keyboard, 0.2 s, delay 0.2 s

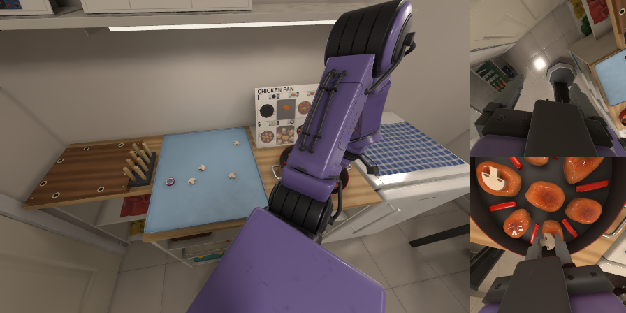R 401 536 375, -1 100 0, 79 1 61, 30. L -546 206 -80, 0 100 0, 58 0 81, 94. Base. Head -54 49. Camera 612, 0 75 66, 100 0 0

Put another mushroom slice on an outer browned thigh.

R> x3
